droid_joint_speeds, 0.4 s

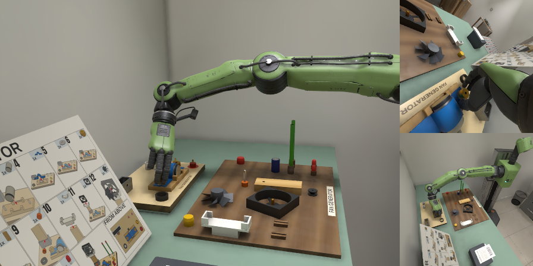R joints -50 100 29 71 66, 341 -729 61, 12 -18 -98, 84 55 0, 32, tips 15 23 124, 24 70 126, 6 70 125, -10 40 66. Torso joints 608. Base. Camera 1083 -176 428, -83 -48 -27, -49 87 -3

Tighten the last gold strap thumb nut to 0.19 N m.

[0.16, -0.12, 0.02, 0.14, -0.91, 0.66, 0.000, 0.000, 0.000, 0.000, 0.000, 0.000, 0.000, 0.000, 0.000, 0.000, 0.000, 0.000, 0.000, 0.000, 0.000, 0.000]
